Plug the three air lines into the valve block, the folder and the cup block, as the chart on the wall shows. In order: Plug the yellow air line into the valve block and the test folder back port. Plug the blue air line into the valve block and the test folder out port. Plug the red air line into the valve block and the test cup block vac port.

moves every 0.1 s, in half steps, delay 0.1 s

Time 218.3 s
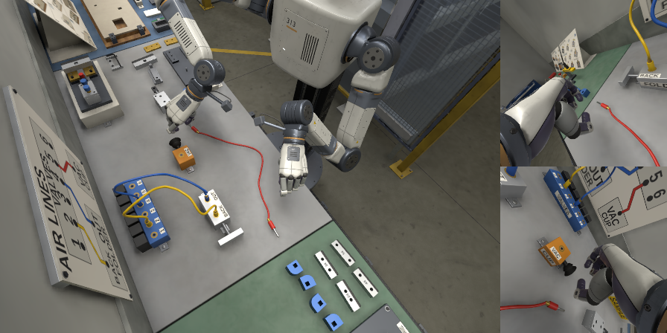C559 R450684397477595519431497428014t518526607i517568607m506543574r490540566l479539559e440598468 L530681339494593464506536593014t517473607i517432608m507456574r490460566l479461559e591705386

R510510521511498511500 L500510478495522471500
R510508519511500511500 L496512478495522471500
R510510519513500513500 L494512477495524471500
R510512519513498513500 L492512479495524471500
R510512519511498511500 L492512479493522471500
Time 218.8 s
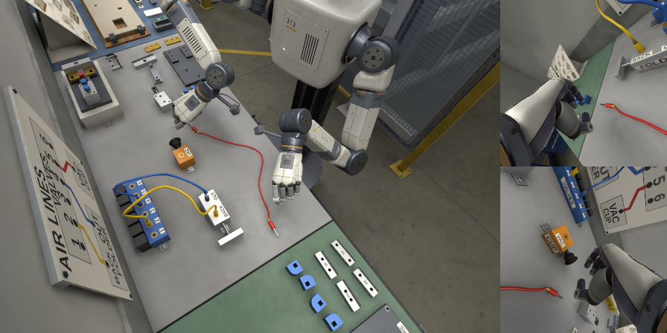C559 R453686403466589529432498427014t518526607i517568607m506543574r490540566l479539559e443597463 L530683333513590458537535586014t517473607i517432608m507456574r490460566l479461559e596703381

R508512517511500511500 L492514479493522471500
R506512517511500511500 L490514479495522471500
R507514515513500511500 L488516479495522471500
R507514513513498511500 L488518481495522471500
R507514511511498511500 L488518481495522471500
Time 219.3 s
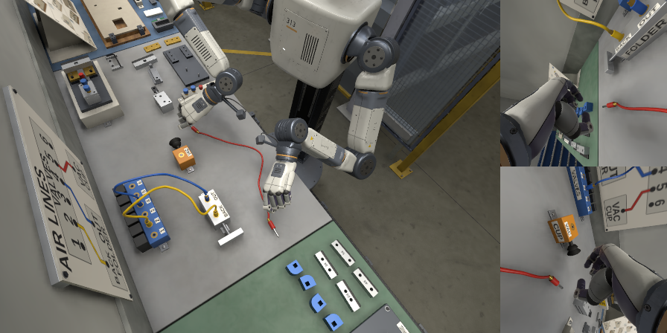C559 R455689408458583537433498426014t518526607i517568607m506543574r490540566l479539559e446598456 L529686327526583450560527575014t517473607i517432608m507456574r490460566l479461559e599699374

R507514511511498511500 L490518483493522471500
R505516511511500511500 L489518485493524471500
R505516509511500513500e511524471 L489518487495524471500
R506518505511500513500e507532472 L489520489495522471500
R504520504513498511500e506534474 L491522491494518475500
